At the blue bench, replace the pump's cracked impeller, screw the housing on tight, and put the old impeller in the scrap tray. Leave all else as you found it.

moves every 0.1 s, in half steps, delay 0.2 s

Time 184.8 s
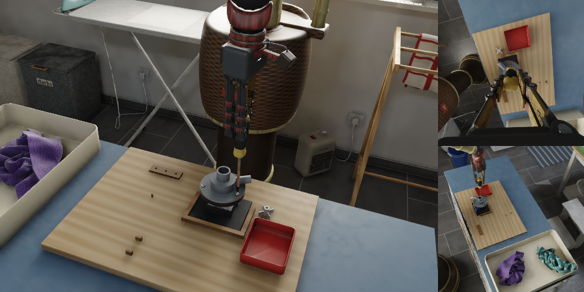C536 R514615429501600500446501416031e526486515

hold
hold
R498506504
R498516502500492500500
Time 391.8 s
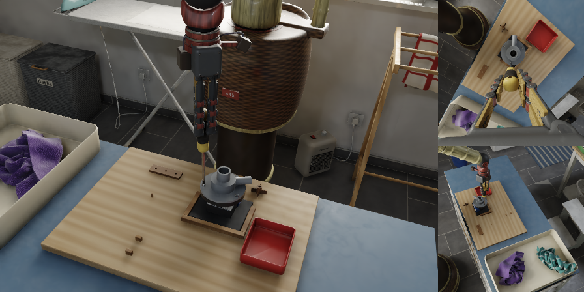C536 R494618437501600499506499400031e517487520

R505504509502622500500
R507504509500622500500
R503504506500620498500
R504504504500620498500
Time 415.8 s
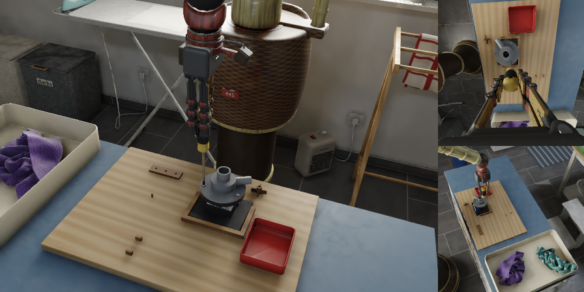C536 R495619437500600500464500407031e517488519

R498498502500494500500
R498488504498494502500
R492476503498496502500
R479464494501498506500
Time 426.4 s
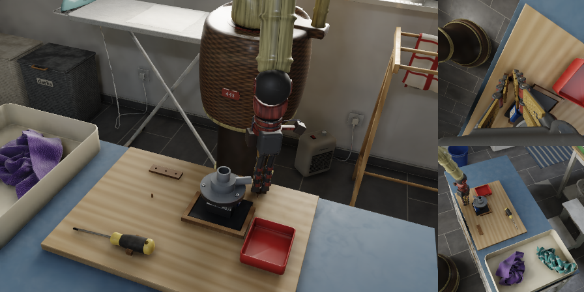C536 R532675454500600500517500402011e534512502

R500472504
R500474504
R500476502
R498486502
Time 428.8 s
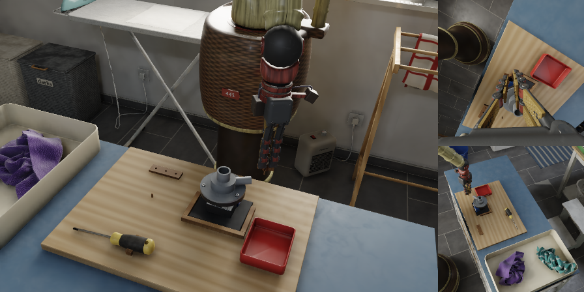C536 R533648439500600501517501401011e534499508

R505540416
R504542420
R504542426
R503538432
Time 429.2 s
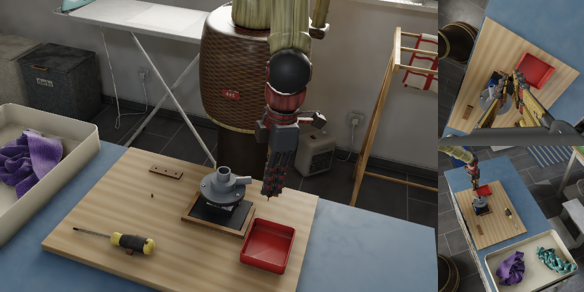C536 R534655422500600502517502402011e535513495

R501526450
R501516470
R501504488
hold
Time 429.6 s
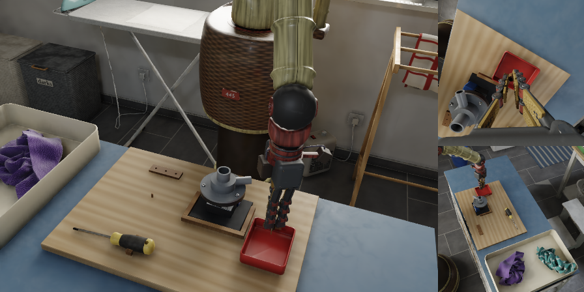C536 R534663408500600501517501401011e535524488

hold
hold
R496506502
R494514501
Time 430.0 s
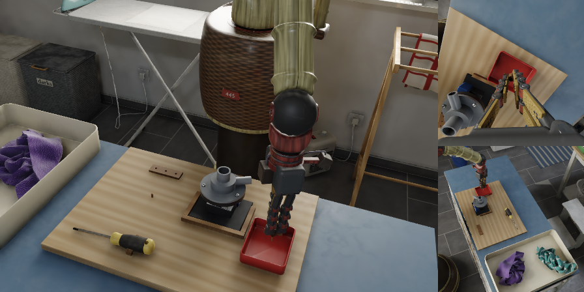C536 R535663408500600500517500401011e535525488

R492526503
R492532503
R495534506
R498528504
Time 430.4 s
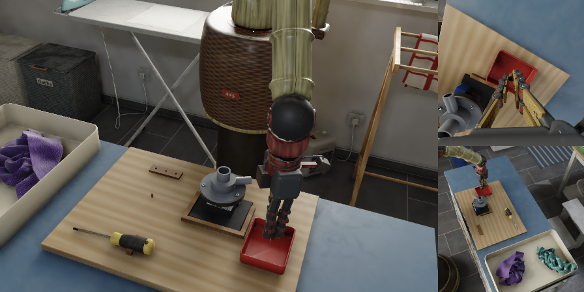C536 R533668407500600501517501401011e534529486

R500520504
R500512502498500500511
hold
hold
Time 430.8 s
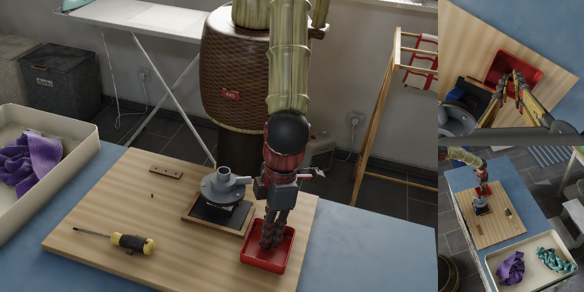C536 R533674407500600500517500401011e534533485

hold
hold
hold
hold
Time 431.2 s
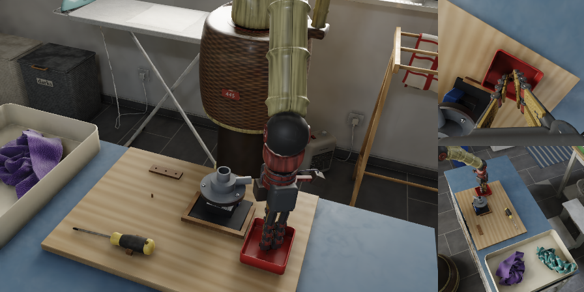C536 R533675407500600500517500401022e534533485

hold
R500488504
R500476504500500500518
R500452502
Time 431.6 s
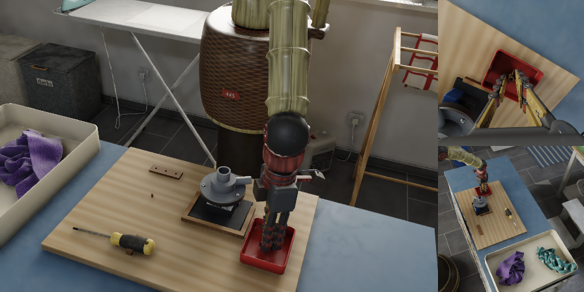C536 R533674407500600500517500401022e534532485

R500428504500500500540
R499406514500500500540
R497392526500500500540
R498386536502500500540
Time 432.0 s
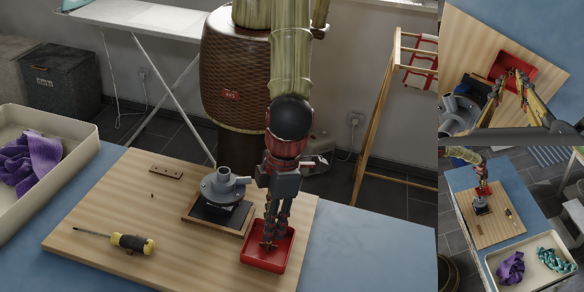C536 R533661408500600499517499401032e534522489

R499388546502500500540
R501394550502500500540
R499402548502500500540
R498424538502500500540
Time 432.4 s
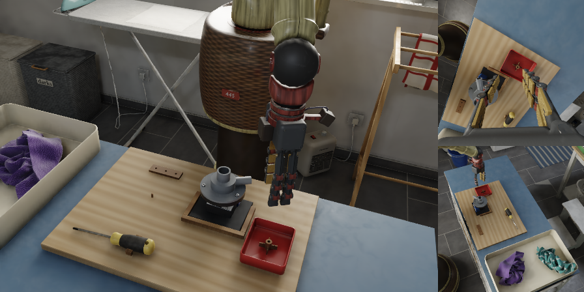C536 R533638417500600499517499402066e535503501

R500452524502500498540
R499478512502500498540
R498490504502500500539
hold
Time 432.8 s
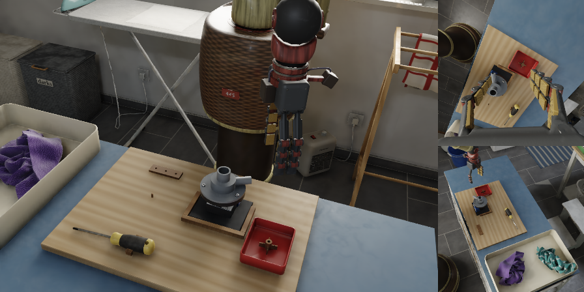C536 R533627422500600499517499402102e534495508

hold
hold
hold
hold
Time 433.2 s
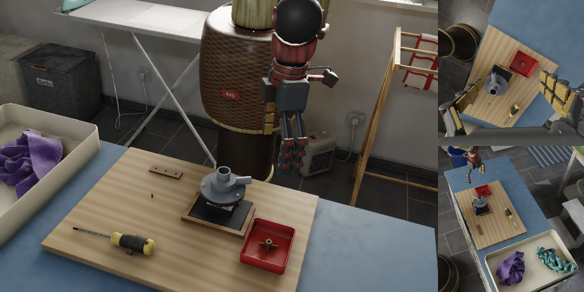C536 R533626422500600500517500402132e534495508

R500496504
hold
hold
hold
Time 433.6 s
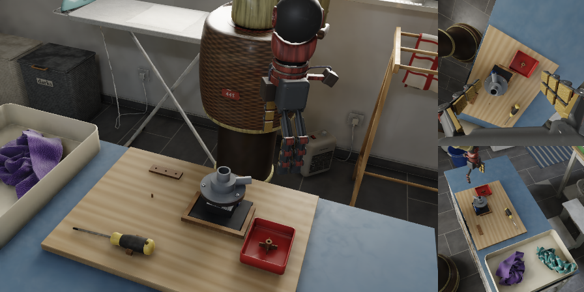C536 R533626423500600500517500402132e534495508

hold
hold
hold
hold
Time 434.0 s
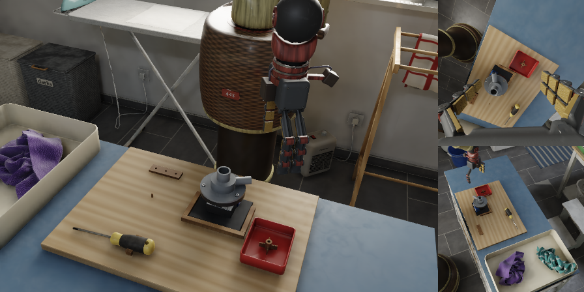C536 R533626423500600500517500402132e534495508

done
